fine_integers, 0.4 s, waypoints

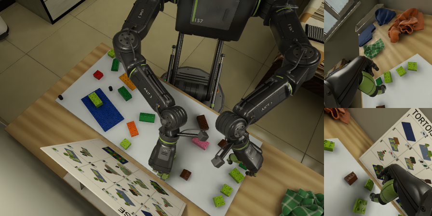R 675 -65 64, 0 0 -100, 100 -10 0, 32, tips 15 14 124, 15 79 125, 6 44 74, -10 40 66, -21 39 60. L 635 180 117, -1 0 -100, -38 -93 0, 32, tips 15 -14 124, 15 -79 125, 6 -44 75, -10 -40 66, -22 -39 59. Base. Camera 863 -64 877, -46 -7 -89, -20 98 3
67486,-6453,6444,-23257,-21116,72,3220,1511,1429,12441,1540,7941,12528,640,4355,7438,-990,4018,6606,-2103,3894,5976,63473,17978,11674,30824,-6028,-88,3195,1494,-1441,12425,1541,-7910,12540,605,-4362,7469,-1004,-4025,6574,-2170,-3903,5928,0,0,0

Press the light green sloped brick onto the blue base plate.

68167,-5586,6130,-23333,-21072,32,3265,1492,1380,12450,1491,7923,12458,633,4358,7357,-1006,4015,6623,-2090,3879,5961,63464,17958,11690,30831,-6030,-87,3161,1507,-1457,12441,1543,-7928,12542,607,-4362,7480,-1006,-4029,6564,-2147,-3904,5916,-3,7,0
